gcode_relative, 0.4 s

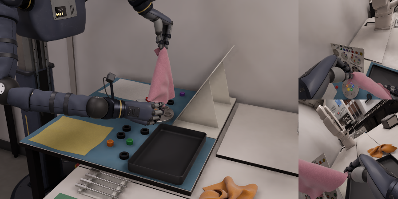R 598 -37 168, 10 96 -25, 100 -9 5, 0, tips 14 43 125, 21 53 126, 4 50 125, -13 47 122, -28 49 109. L 542 67 350, 14 -8 -99, -44 -90 1, 0, tips 14 -41 126, 22 -53 126, 4 -47 125, -13 -47 121, -28 -49 109. Base. Camera 1152 -938 670, -50 76 -41, 83 56 2

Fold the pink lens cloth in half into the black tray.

T1 G91 G1 X0.2 Y-10.4 Z16.4 A-6.0 B-0.3 C1.2 S0.0
T2 G91 G1 X-4.4 Y13.9 Z-9.3 A-0.7 B-1.6 C-6.7 S0.0
